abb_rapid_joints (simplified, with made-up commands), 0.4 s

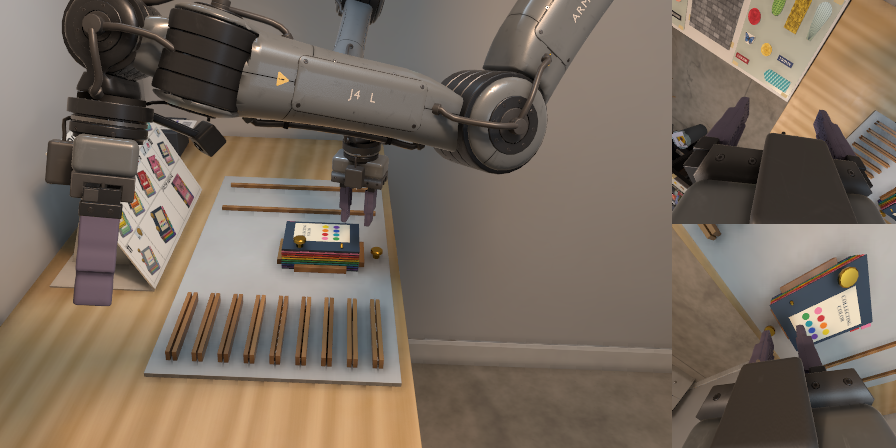R joints -11 41 -53 113 -38 -69 51, 142 -159 931, 0 0 -100, 73 -68 1, 35. L joints 33 9 -11 80 -28 -99 24, 635 266 1179, 25 28 -93, -12 -94 -31, 94. Torso joints 787. Base. Camera 657 779 1496, -39 -78 -48, -90 43 4
T_ROB_R: MoveAbsJ [-11.5,40.7,-52.5,113.2,-38.5,-68.8,51.3], v10, fine, tool0;
T_ROB_R: g_MoveTo 34.6;
T_ROB_L: MoveAbsJ [33.1,8.8,-10.8,79.6,-27.8,-99.2,24.0], v10, fine, tool0;
T_ROB_L: g_MoveTo 94.0;
Set_torso [786.6];
Set_base [0.0,0.0,0.0];

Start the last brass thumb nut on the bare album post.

T_ROB_R: MoveAbsJ [4.4,45.0,-76.9,113.2,-34.7,-65.6,17.8], v300, fine, tool0;
T_ROB_L: MoveAbsJ [33.0,8.8,-10.7,79.6,-27.9,-99.2,23.9], v10, fine, tool0;
Set_base [0.0,-0.1,0.0];
